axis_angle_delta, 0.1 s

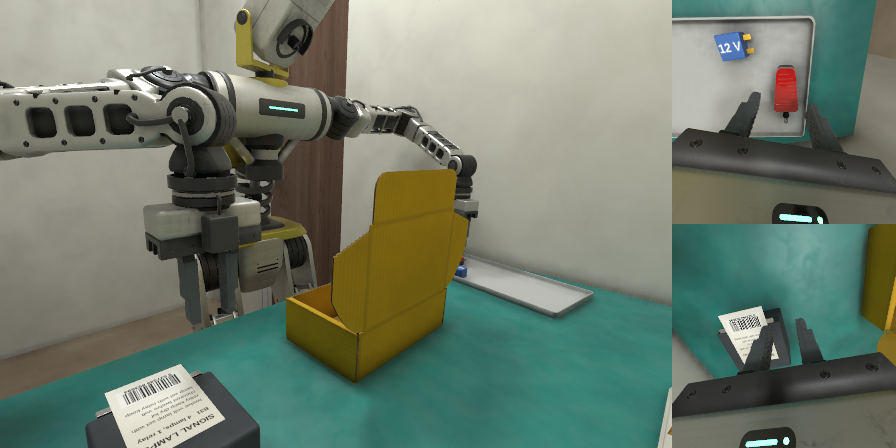R 387 -298 946, -1 1 -100, 0 100 1, 30. L 300 457 881, 0 0 -100, -93 38 0, 58. Base. Camera 752 -455 1129, -70 68 -22, 69 72 3

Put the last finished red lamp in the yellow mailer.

right position: 0.0 0.0 0.0
left position: 0.0 0.0 -0.1; rotation: 0.31 0.47 0.82 0.1
base: 0.0 0.0 0.0
